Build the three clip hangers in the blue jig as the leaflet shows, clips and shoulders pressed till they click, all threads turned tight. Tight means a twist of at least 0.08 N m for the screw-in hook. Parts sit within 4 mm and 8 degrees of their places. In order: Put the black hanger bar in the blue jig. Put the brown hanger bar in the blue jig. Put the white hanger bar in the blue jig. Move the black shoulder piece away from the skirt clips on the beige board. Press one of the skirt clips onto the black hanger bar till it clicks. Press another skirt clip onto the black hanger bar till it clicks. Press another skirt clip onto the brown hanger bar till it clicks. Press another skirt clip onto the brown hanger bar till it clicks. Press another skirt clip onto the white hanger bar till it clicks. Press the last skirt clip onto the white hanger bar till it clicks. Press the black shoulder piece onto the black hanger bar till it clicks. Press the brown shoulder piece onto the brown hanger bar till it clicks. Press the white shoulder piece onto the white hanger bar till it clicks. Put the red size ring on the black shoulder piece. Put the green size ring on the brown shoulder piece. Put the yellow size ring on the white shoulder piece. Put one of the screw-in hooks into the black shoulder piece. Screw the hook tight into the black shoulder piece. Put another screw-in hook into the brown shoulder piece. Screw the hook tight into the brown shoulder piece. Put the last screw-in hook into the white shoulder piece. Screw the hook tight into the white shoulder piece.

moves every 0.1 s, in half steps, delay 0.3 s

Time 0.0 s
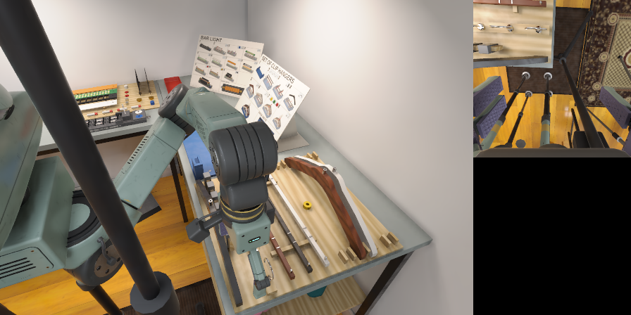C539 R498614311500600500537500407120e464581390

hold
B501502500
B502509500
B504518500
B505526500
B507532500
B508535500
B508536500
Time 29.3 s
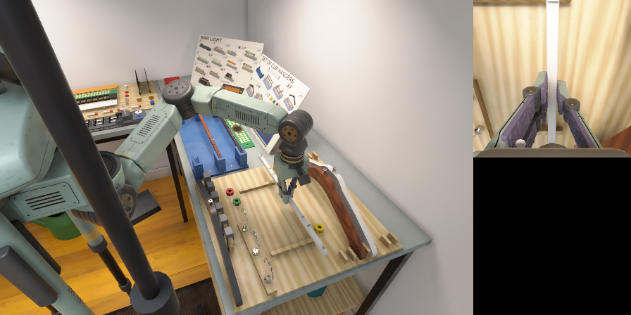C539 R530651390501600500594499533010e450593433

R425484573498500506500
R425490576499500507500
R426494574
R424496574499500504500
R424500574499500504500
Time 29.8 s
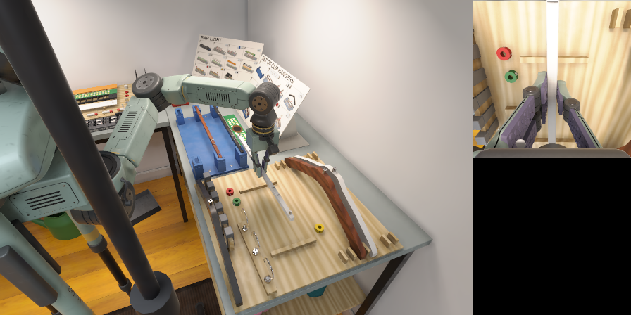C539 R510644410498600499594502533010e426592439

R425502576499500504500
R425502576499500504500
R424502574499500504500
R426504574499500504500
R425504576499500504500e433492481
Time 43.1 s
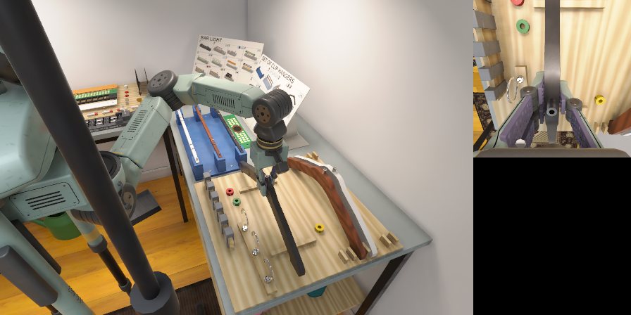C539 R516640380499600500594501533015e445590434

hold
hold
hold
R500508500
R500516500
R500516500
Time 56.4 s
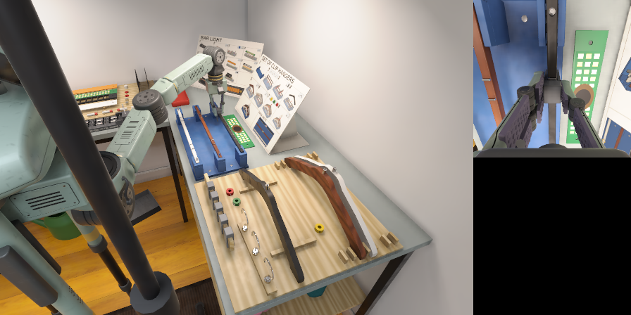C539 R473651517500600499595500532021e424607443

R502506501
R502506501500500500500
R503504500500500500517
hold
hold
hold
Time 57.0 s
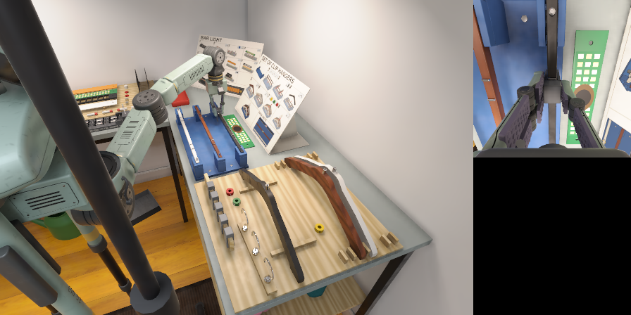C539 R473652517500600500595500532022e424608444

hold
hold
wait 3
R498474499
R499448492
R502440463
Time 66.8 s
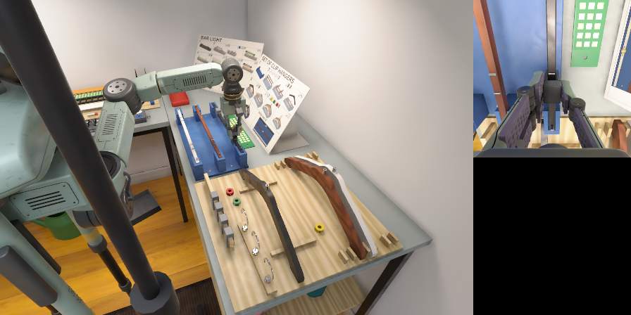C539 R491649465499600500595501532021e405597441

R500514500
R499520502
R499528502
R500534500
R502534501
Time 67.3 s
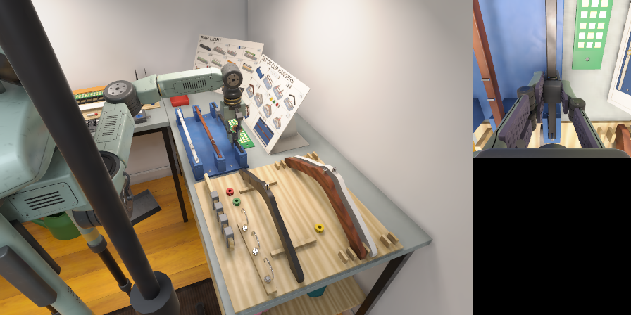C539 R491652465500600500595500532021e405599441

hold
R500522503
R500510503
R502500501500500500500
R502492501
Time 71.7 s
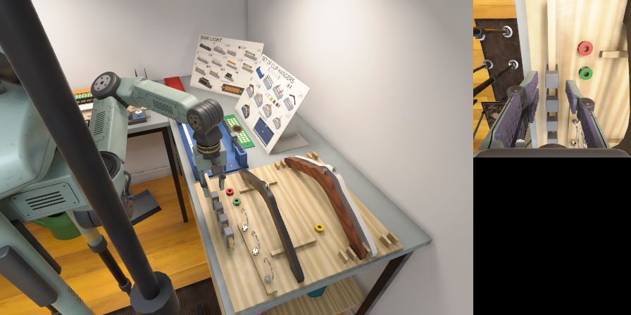C539 R476646390500600500595500532038e400590438

R500538500500498500500
R500544500
R502538501
R500526500
R499512502
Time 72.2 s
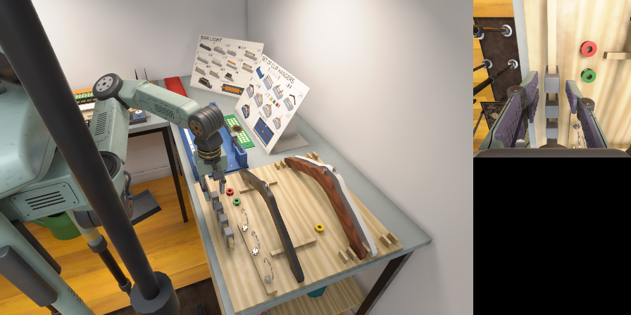C539 R476653390500600500595500533038e401593439

hold
hold
R500500500500500500462
hold
hold
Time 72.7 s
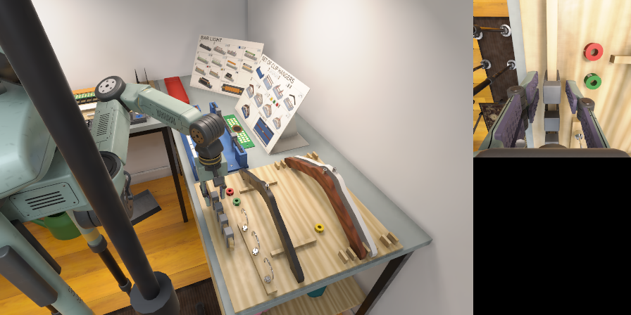C539 R476657390500600500595500533038e401594440

hold
hold
hold
hold
hold
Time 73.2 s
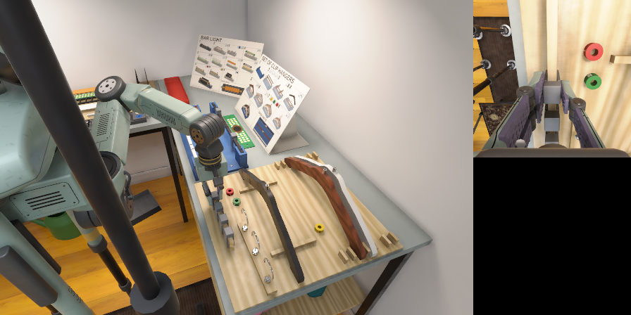C539 R476657390500600500595500533021e401594440

hold
hold
R500476500
R500450500
R500438503
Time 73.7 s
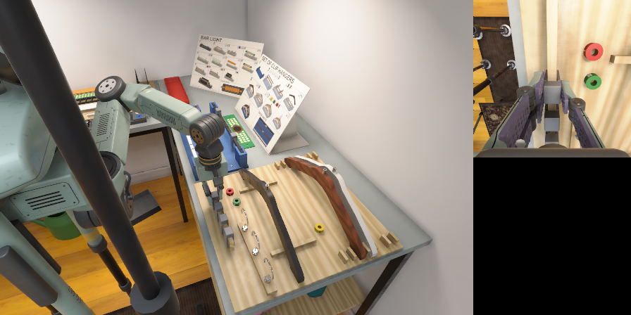C539 R476657390500600500595500533021e401594440

R498440512
R490450544
R481466580
R477480597500500497500
R478488603502500494500
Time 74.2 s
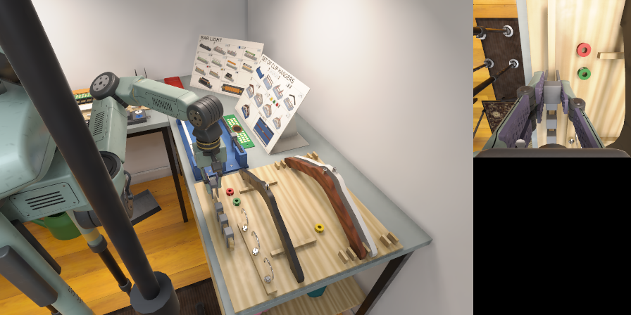C539 R475641396500600500595500533021e397591438

R478492603505500494500e443520484
R478494603505500494500e442494473
R478494603505500494500e448496475
R478494606505500494500e460512485
R479498604504500495500e472520493
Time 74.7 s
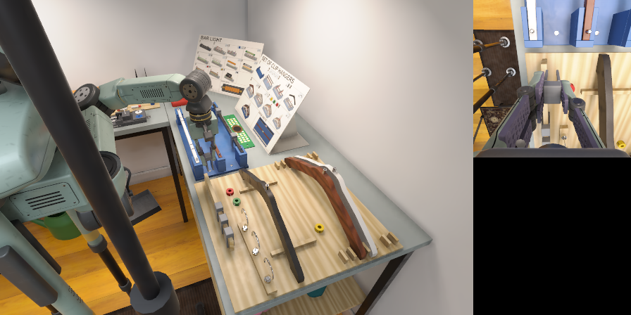C539 R469638425505600501594495533021e379598434

R476498605504498495500
R476498605504498495500
R478498603504500495500
R479498604504500495500
R479498604505500494500
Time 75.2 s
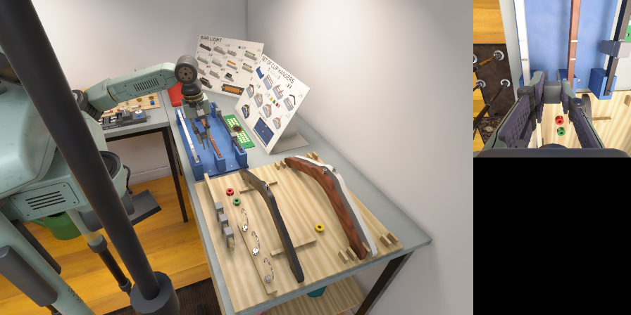C539 R463637451510599503594490533021e372602432

R478500606505500494500
R479502604504500493500
R480502603504500493500
R479502607505500494500
R479502604504500495500
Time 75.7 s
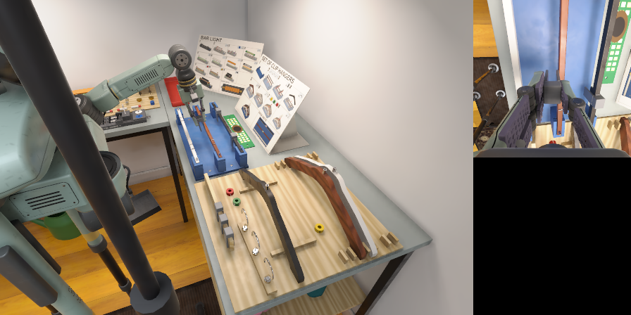C539 R457636479516599504593484532021e373606433

R480506597
R485512578
R490514556
R497510529
R501504508503500500500
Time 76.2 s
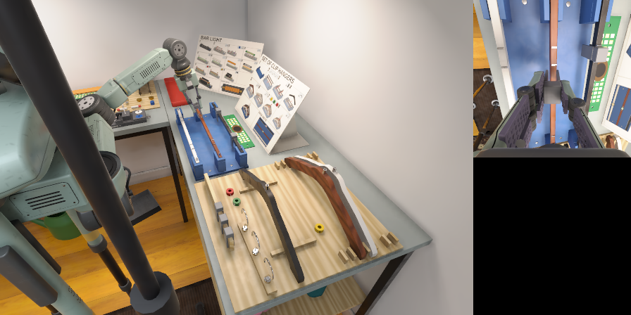C539 R451638505520598505593480532021e382607438

hold
hold
R502506501
R502512501
R500512500
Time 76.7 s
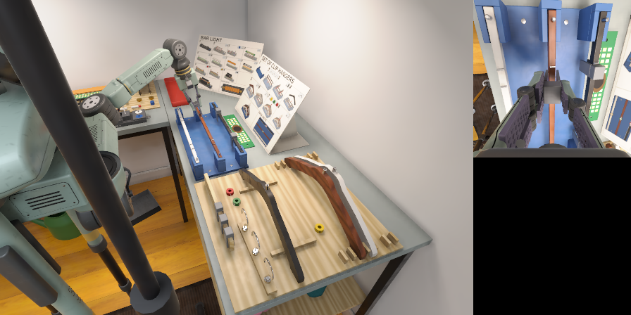C539 R450639509520598507592479532021e384608438

R500508500
R502504501
R504502501
R504502501
R504502501
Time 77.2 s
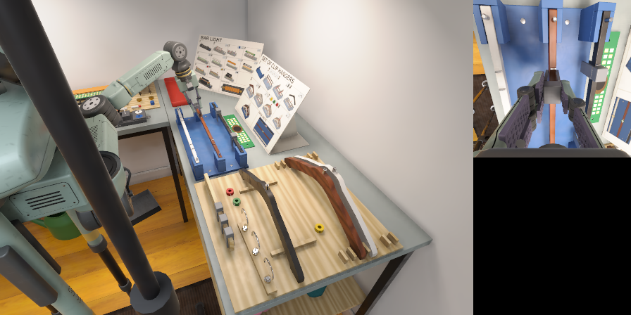C539 R450641509520598507592479532021e383609439

R504504501
R503508500500502500500
R506508502498502509500
R510508503495500519500
R513508503493500525500
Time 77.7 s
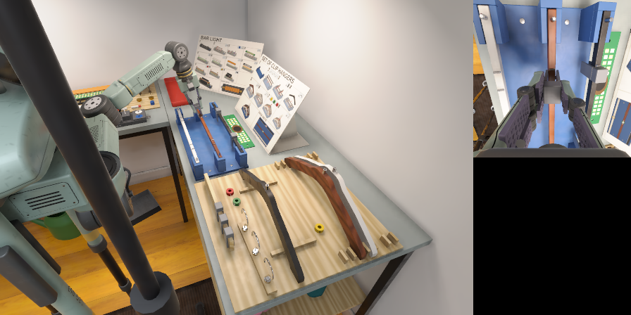C539 R451642509519598506593480532021e384609439

R512506505492500522500
R506504502495500512500
R502500501499500504500
R500500500
hold
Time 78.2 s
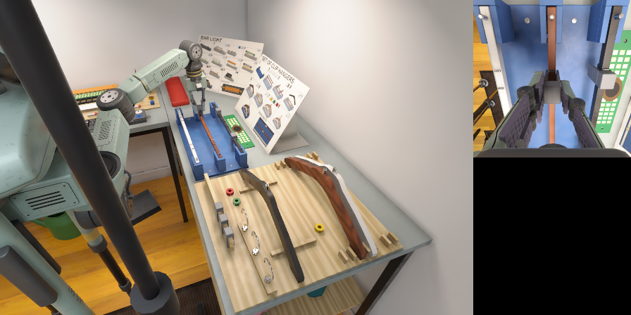C539 R453644510500600500595500532021e398605442

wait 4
R498500499
hold
hold
hold
R502518501
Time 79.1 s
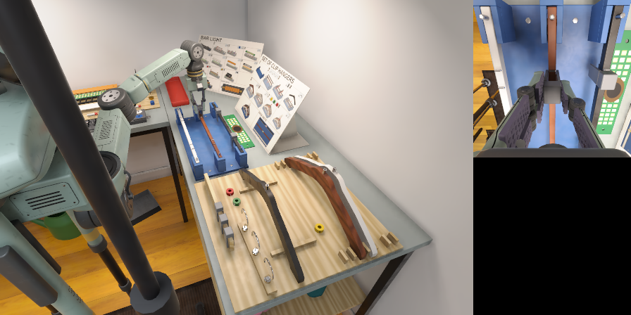C539 R453644510500600500595500532021e398605442

R502534501
R499536502500500497500
R499528502
R500522500500500500500
R500518500
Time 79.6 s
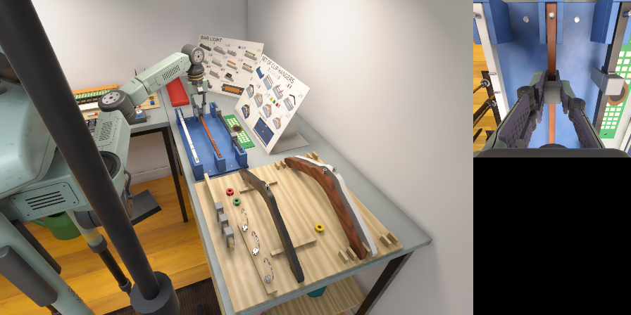C539 R453650510501600500595499532021e396608442

R500516500
R500520500
R500528500
R500536500
R500538500
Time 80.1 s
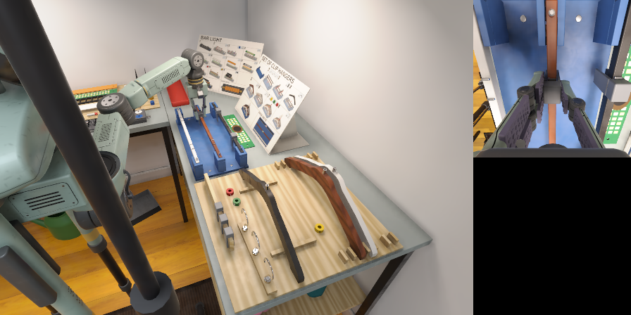C539 R453652510501600501595499532021e396609442

R500536500
R500522500
R500510500
R500500500
R500492500
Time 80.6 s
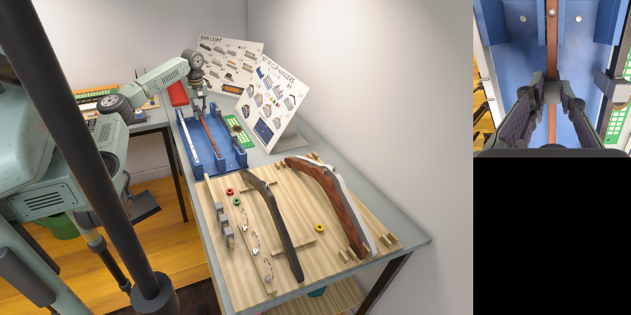C539 R453652510501600501595499532021e396609442

hold
R500494500
hold
hold
R500504500
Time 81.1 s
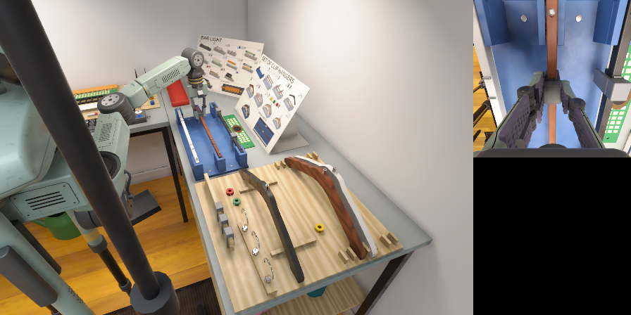C539 R453651510501600500595499532021e396609442

R500508500
hold
R500502500500500500517
hold
hold
hold
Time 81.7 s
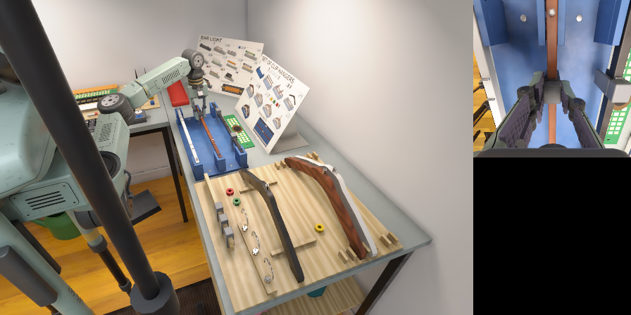C539 R453652510501600500595499532021e396609442

hold
hold
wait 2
R502476494
R504452483
R509450451e473466486
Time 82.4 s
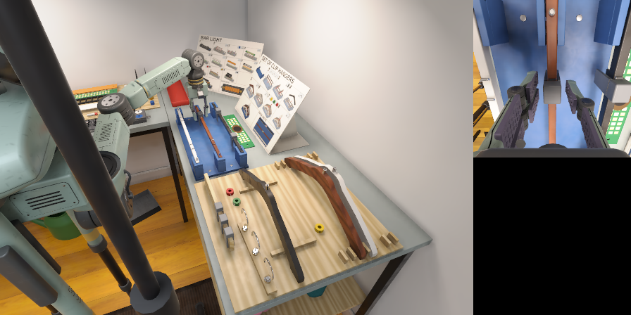C539 R453652510501600500595499532038e396609442

R516466417e452464479
R521478398e448472478
R521486396
R521492396
R522496397
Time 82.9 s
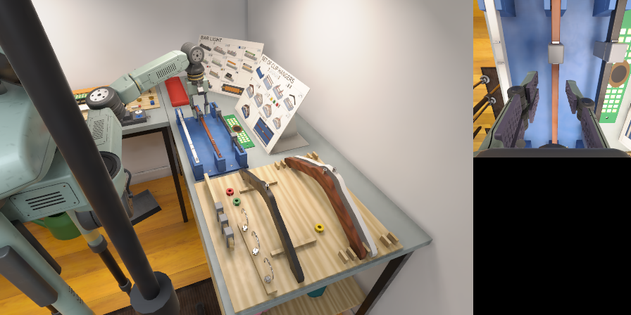C539 R456642494501600501595499532038e388601438

R524498395
R522500394
R521500396
R522500394
R521502396
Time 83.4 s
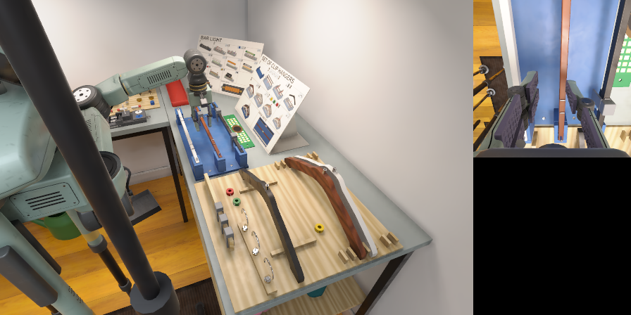C539 R462641466501600501595499532038e379599434

R522504394
R523504393
R522502394
R522502397
R522504397497498500500e534494512
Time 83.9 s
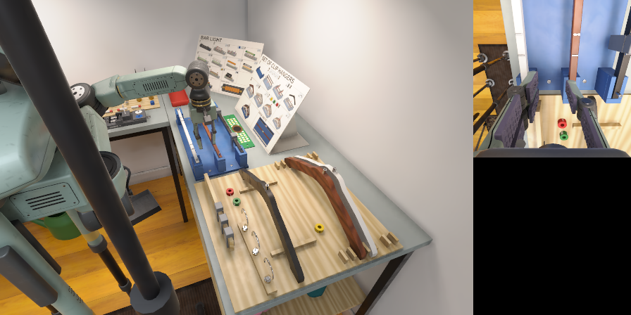C539 R468641437500600501595499532038e379596433

R524506395e540488512
R524506395e548478508
R522504394
R522506394e566482510
R522510394e584504520
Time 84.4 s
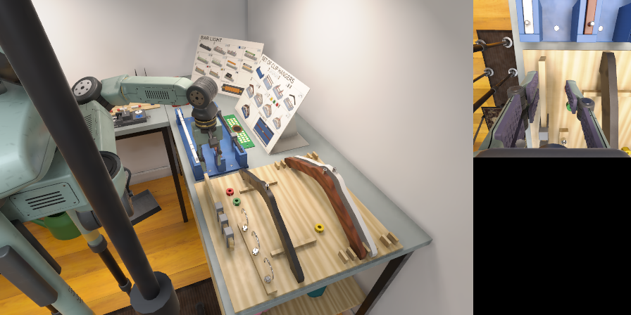C539 R474642409500600501594500533038e388591435

R523512400e594514521
R518514421e576506511
R513516443e559508507
R506510471e532512505
Re513510503
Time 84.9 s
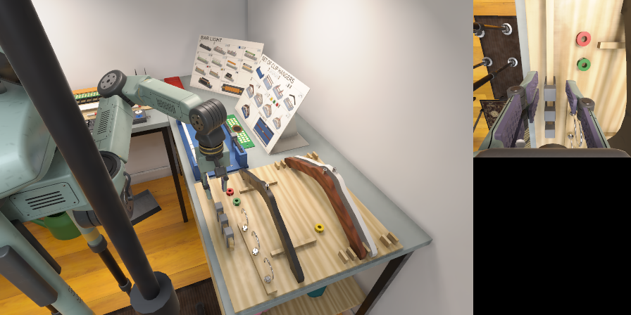C539 R479645382500600501594500533038e409589439

hold
hold
R502520501
R502538501
R500542500
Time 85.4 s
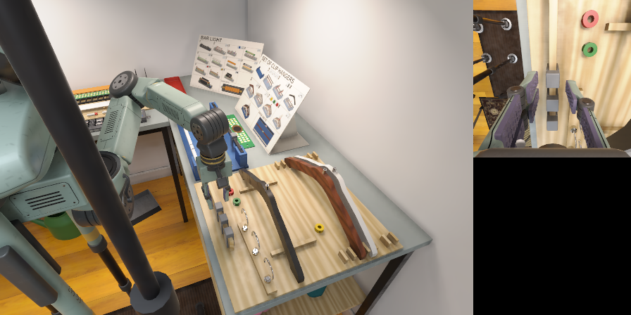C539 R480647378500600500594500533038e413591439

R498536499
R500526500
R500512500
hold
R500500500
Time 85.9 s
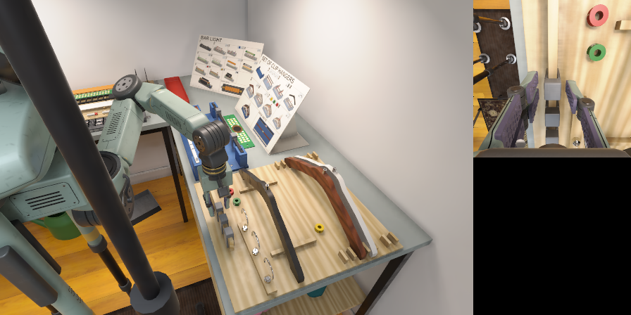C539 R480656379500600500594500533038e414594441

R500500500500500500462
hold
hold
hold
hold
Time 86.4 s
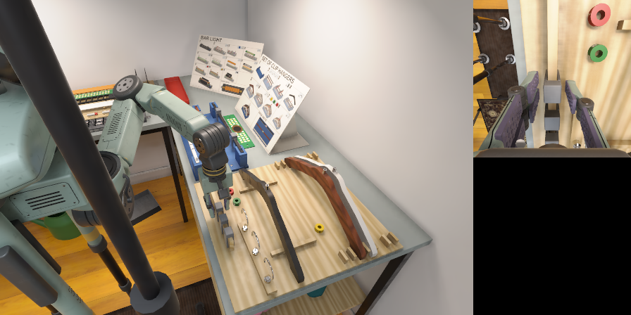C539 R480657378500600500594500533027e414594441

hold
hold
hold
hold
hold
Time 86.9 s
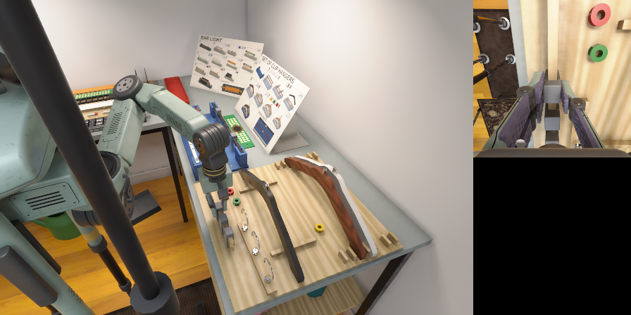C539 R480657378500600500594500533021e414594441

R500478500
R500454500
R500440500
R501438508
R498446540
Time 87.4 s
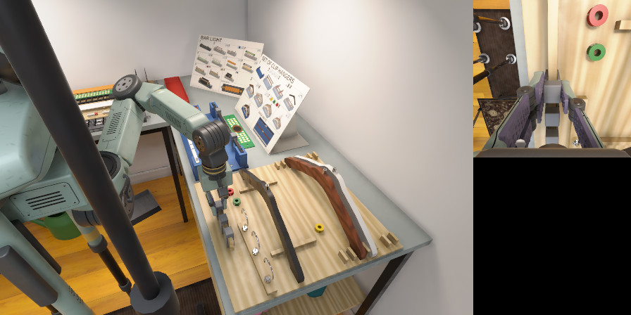C539 R480652378500600500594500533021e414593440

R494458573
R494472593498500506500
R493480600498500512500
R493486600498500512500e467510499
R492488605500500510500e462482487
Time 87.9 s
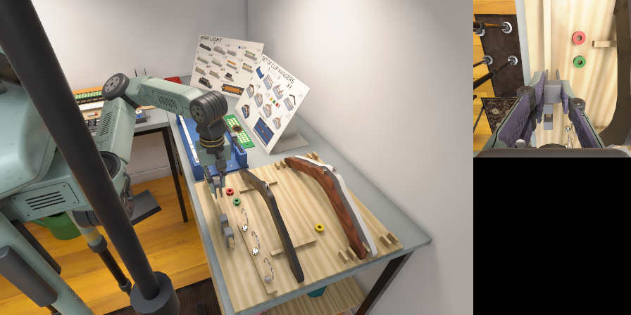C539 R479638392499600498594501533021e404594440

R492490602501500508500e469480487
R493490603499500507500e483498496
R495494604499500507500e488486493
R492496605498500509500e492472488
R492496605500500510500e507482495
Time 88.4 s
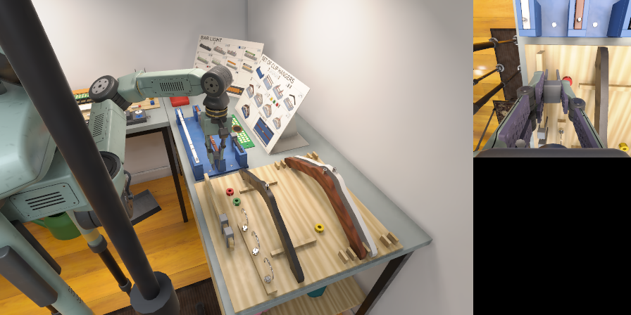C539 R477635420490599496594511533021e397594439

R493498606500500510500
R493506606499502507500
R493512597501502506500e520486498
R495522576502500504500e514482496
R498528547e507498501
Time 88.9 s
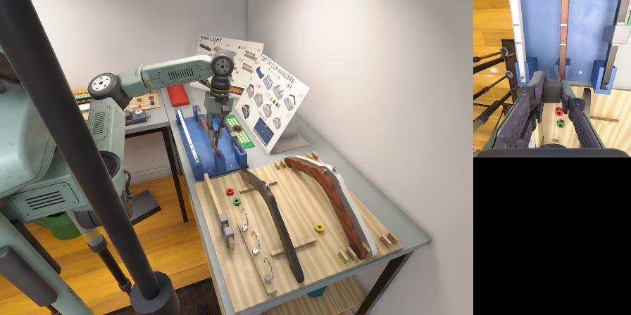C539 R475634448482598492593519532021e398592438

R501522521
hold
hold
hold
R500508500
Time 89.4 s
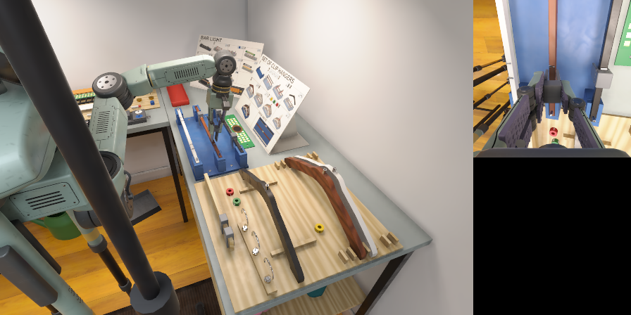C539 R474639459481598493592521532021e400591438

R498514499
R500512500
R500506500
R497504500
R494502498
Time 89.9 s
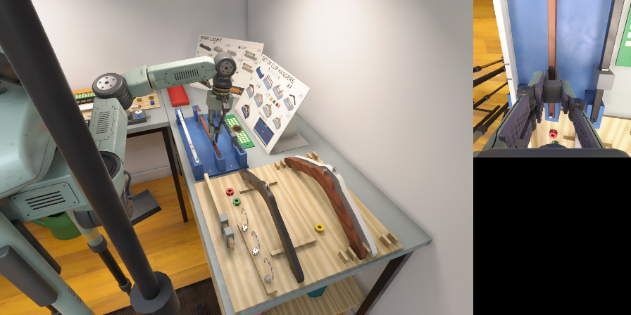C539 R474641459481598493592521532021e400592439

R493500496
R494502498
R497504500
R497506500500500500500
R494508498503500490500
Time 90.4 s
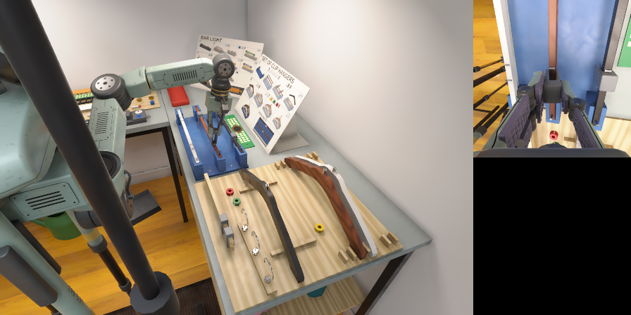C539 R473641459482598493593520532021e398592438

R490508497508500481500
R490506497509502476500
R493506496506502477500
R497504497504500485500
hold
